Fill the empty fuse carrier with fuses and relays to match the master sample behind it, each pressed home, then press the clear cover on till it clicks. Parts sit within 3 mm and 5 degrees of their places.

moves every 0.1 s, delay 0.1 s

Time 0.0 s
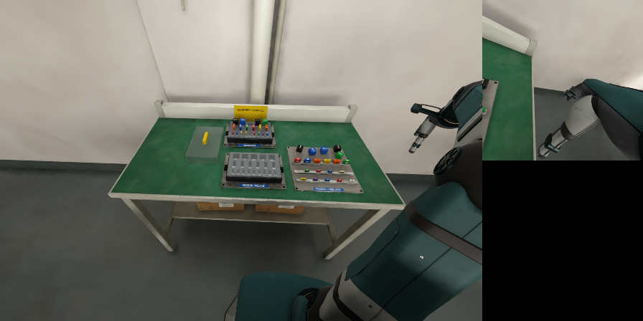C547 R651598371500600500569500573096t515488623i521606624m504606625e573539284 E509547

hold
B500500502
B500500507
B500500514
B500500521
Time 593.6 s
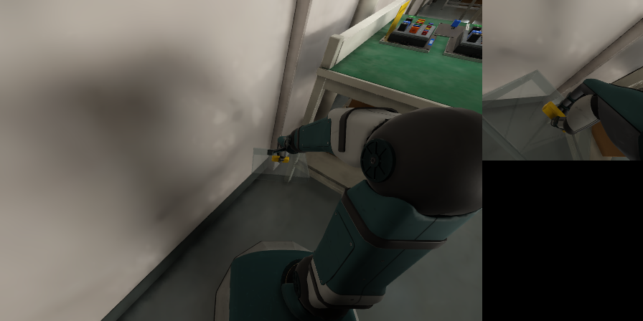C550 R540640376500600500502500600010t516533624i519558626m505558625e543529280 E500550

R500481500e500480500
R500480500e500480500
R500480500e500480499
R500480500e500480499
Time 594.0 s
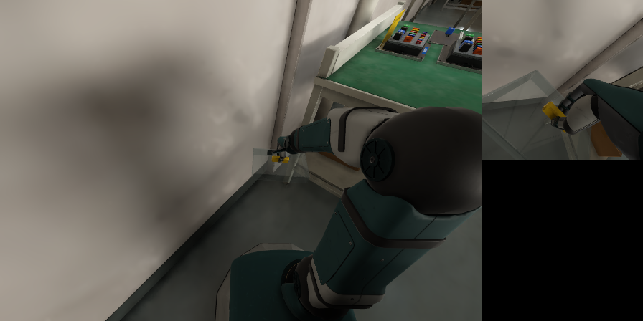C550 R540640376500600500502500600010t516533625i519558626m505558625e543529280 E500550

R500481500e500480500
R500479500e500480499
R500479500e500480499
R500479500e500480499
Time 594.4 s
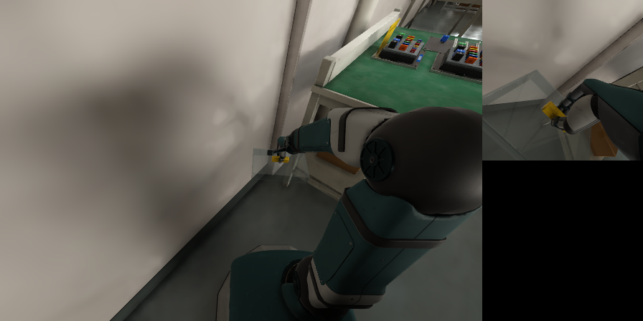C550 R540640376500600500502500600010t516533625i519558626m505558625e543529280 E500550

R500481500e500480500
R500481500e500480500
R500481500e500480500
R501479500t501528489e500480499
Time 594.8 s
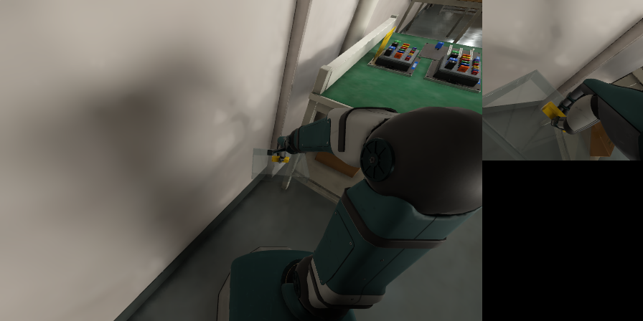C550 R540640376500600500502500600010t516533625i519558626m505558625e543529280 E500550

R501480500e500480499
R500480500e500480499
R500480500e500480499
R500480500e500480499
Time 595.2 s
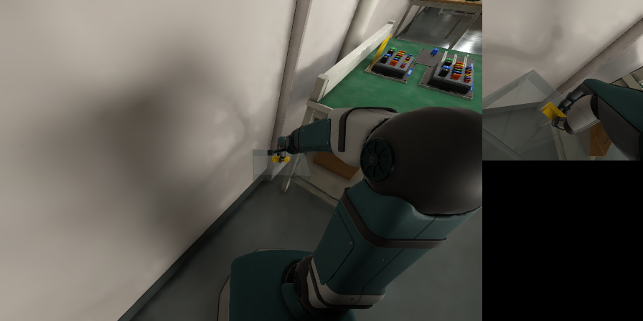C550 R540640376500600500502500600010t514533624i519558626m505559626e543529280 E500550

R500480500e500480499
R500481500e500480500
R500484500e500480502
R500488500e500483504
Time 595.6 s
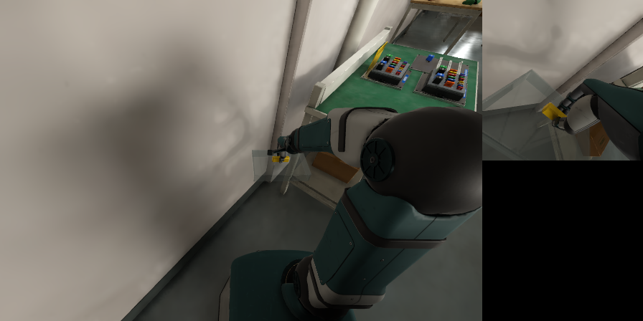C550 R540640376500600500502500600010t513533624i519558626m505559626e543529281 E500550

R500491500e500489502
Rt504527489m500492496
hold
hold
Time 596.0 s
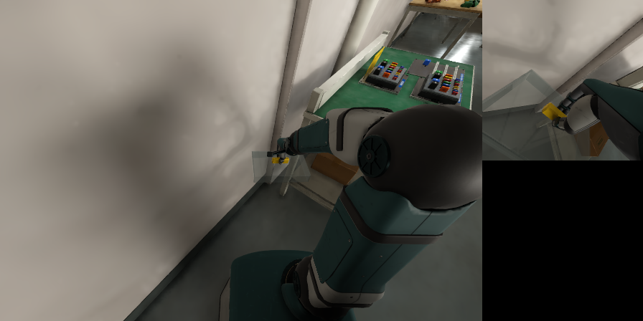C550 R540642376500600500502500600010t513533624i519558626m505559625e543531282 E500550

hold
R500498500
R500496500
R500493500e500493500
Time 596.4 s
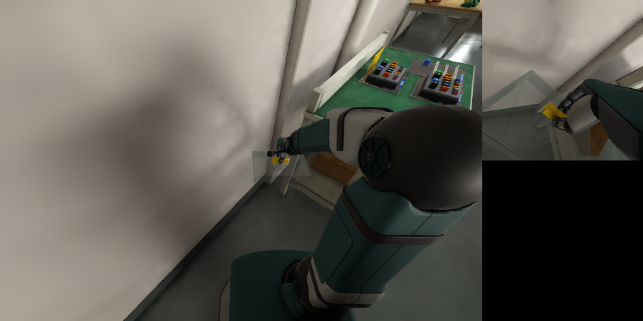C550 R540641376500600500502500600010t514533624i519558626m505559625e543530281 E500550

R500489500e500488501
R500486500e500484501
R500482499e500482500
R500478500t505527489e500479499
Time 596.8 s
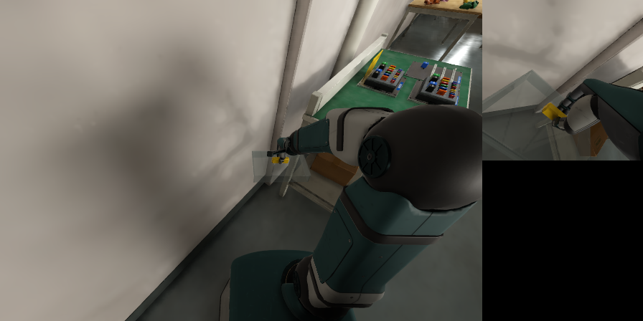C550 R540642376500600500502500600010t514533624i519558626m505559625e543530281 E500550

R500475500e500479497
R500474500e500479495
R500477500e500480497
R501480500e500480499
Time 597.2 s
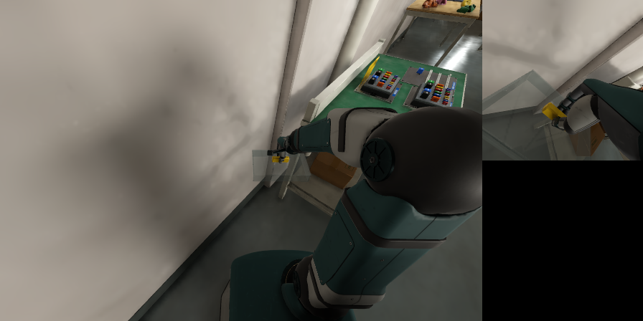C550 R540640376500600500502500600010t514533624i519558626m505559625e543530280 E500550

R501480500e500480500
R500479500e500480500
R500479500e500480499
R500480500e500480499
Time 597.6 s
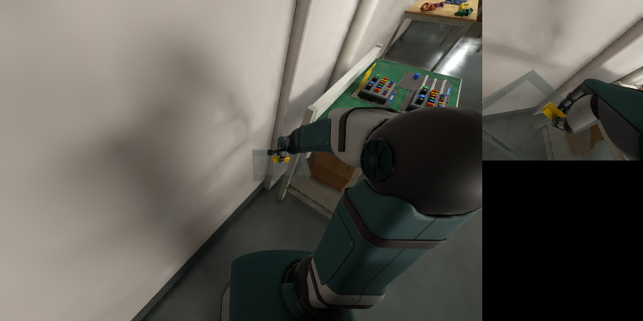C550 R540640376500600500502500600010t514533624i519558626m505559625e543530280 E500550

R500481500e500480500
R500480500e500480499
R500479500e500480499
R500480500e500480499
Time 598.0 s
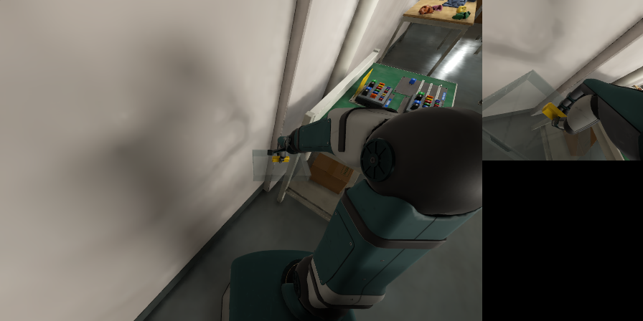C550 R540640376500600500502500600010t514533624i519558626m505559625e543530280 E500550

R500481500e500480500
R500481500e500480500
R500480499e500480500
R500479499e500479499
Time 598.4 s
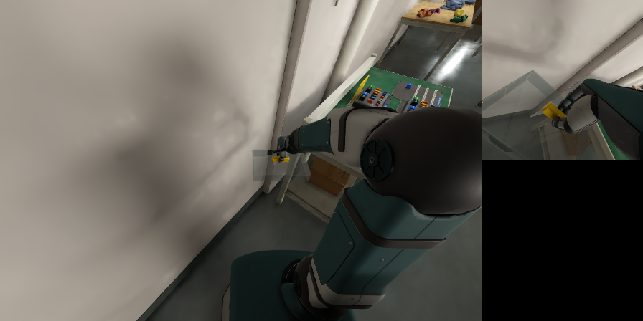C550 R540640376500600500502500600010t514533624i519558626m505559625e543530280 E500550

R500477500e500479499
R500479500e500479500
R500479500e500479500
R500479500e500479500
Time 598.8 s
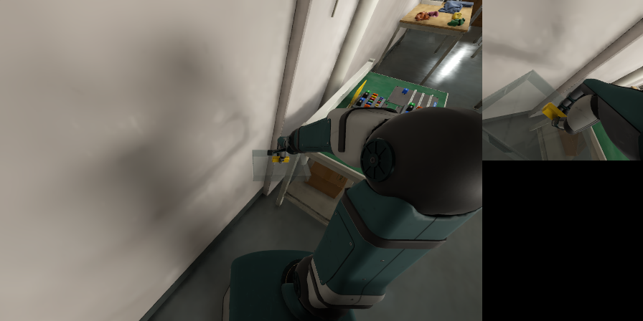C550 R540640376500600500502500600010t514533624i519558626m505559625e543530280 E500550

R500479500e500479500
R500478500e500479499
R501479500e500479499
R501479500e500480500
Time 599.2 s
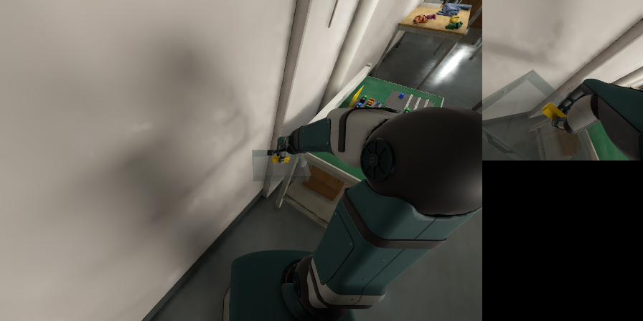C550 R540640376500600500502500600010t514533624i519558626m505559625e543530280 E500550

R500480500e500480500
R500480500e500480500
R500480500t506527489e500480500
R500479500e500480499
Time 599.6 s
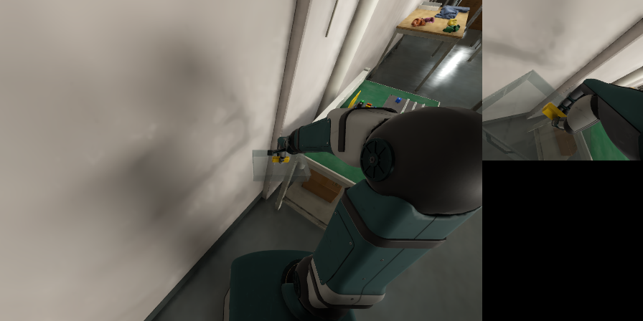C550 R540640376500600500502500600010t514533624i519558626m505559625e543530280 E500550

R500481500e500480501
R500485500e500480504
R500490500t504528489i501480491m499494498e500486503
R500493500e500493501
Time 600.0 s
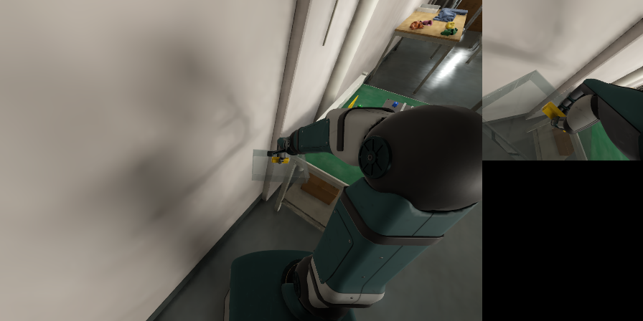C550 R540642376500600500502500600010t516533625i521558626m505558625e543531281 E500550

hold
Ri493485493m500492496
hold
hold
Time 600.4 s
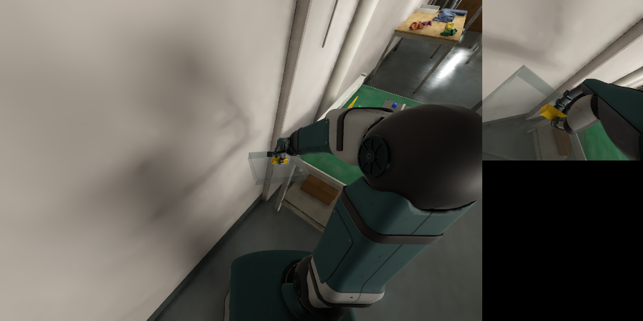C550 R540642376500600500502500600010t515533625i522557626m503559626e543530281 E500550

Rt505528488i498482492
Ri500479491 B500500498
B500500494
B500500489
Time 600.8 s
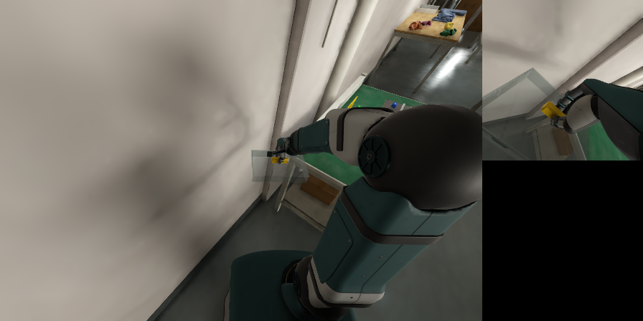C550 R540642376500600500502500600010t517532625i529555625m503560625e543530281 E500550

Ri491485493 B500500484
B500500478
R501499500 B500500473
B500500468
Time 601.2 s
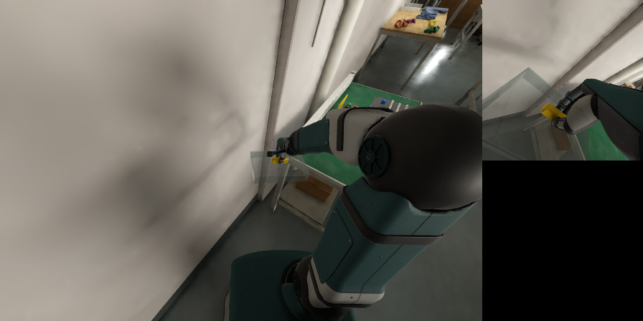C550 R540642376500600500502500600010t515533624i520558626m503558625e543530281 E500550

Rt505527489i500480492m501493497 B500500464
B500500459
B500500454
B500500449
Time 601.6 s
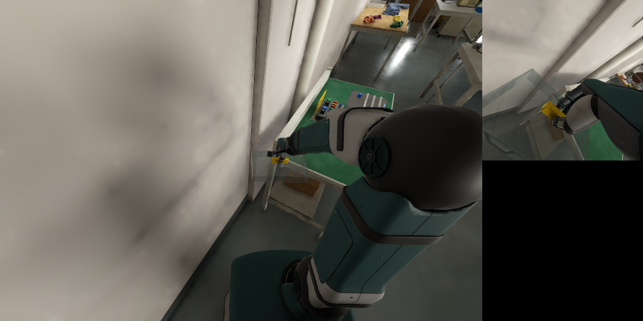C550 R541642376500600500502500600010t517533624i524557626m504559625e543530281 E500550

B500500445
R501499500 B500500442
B500500438
B500500434
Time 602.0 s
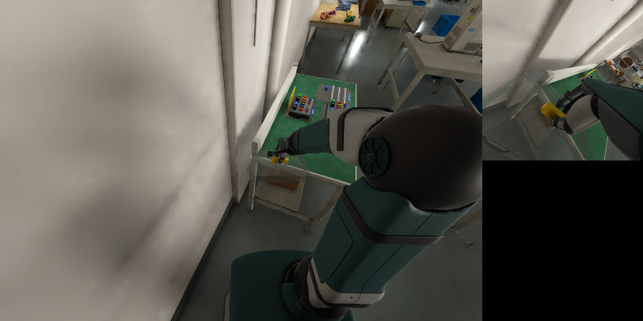C550 R541642376500600500502500600010t517533624i525557626m504559625e543530281 E500550

B500500431
B500500428
B500500425
R501500500 B500500423
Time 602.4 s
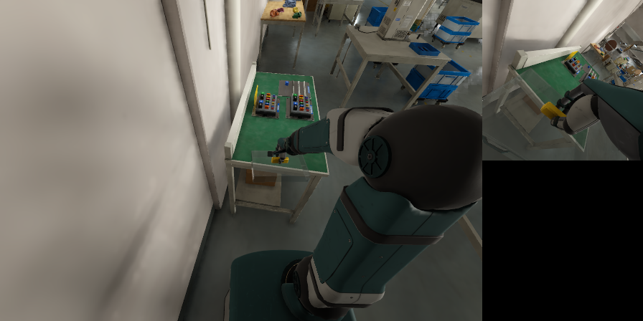C550 R541642376500600500502500600010t517533624i525557626m504559625e543530281 E500550

B500500421
Ri495480491m501492496 B500500419
B500500417
B500500416
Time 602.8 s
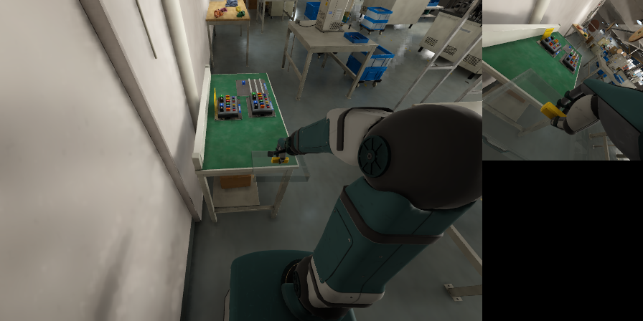C550 R541642376500600500502500600010t517533624i525557626m504559625e543531281 E500550

B500500416
B500500416
B500500415
B500500415
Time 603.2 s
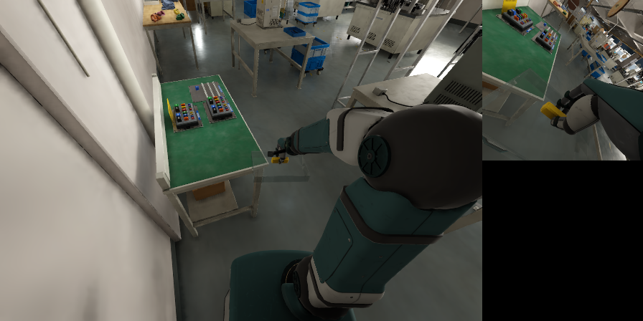C550 R541642376500600500502500600010t517533624i525557626m504559625e543531281 E500550

B500500416
B500500417
Ri495479490 B500500417
B500500419
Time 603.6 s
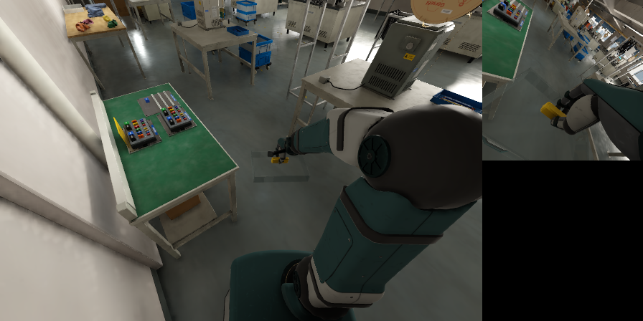C550 R541642376500600500502500600010t517533624i524557626m504559625e543531281 E500550

B500500422
B500500424
B500500426
Ri498479491m500493497 B500500429
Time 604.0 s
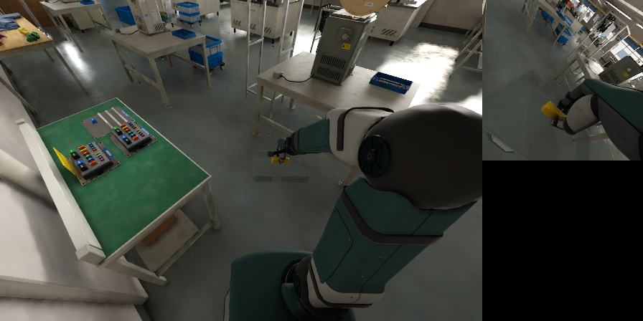C550 R541642376500600500502500600010t516533624i521558626m504558625e543531281 E500550

B500500433
B500500436
R500499499i493479490m501491496 B500500439
B500500443
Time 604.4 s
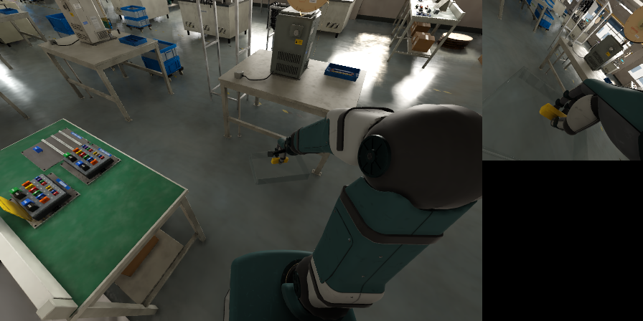C550 R541642376500600500502500600010t516532624i527555626m504559625e543530281 E500550

B500500447
Rt506528489i498481492m500492497 B500500452
B500500456
R500499500 B500500461
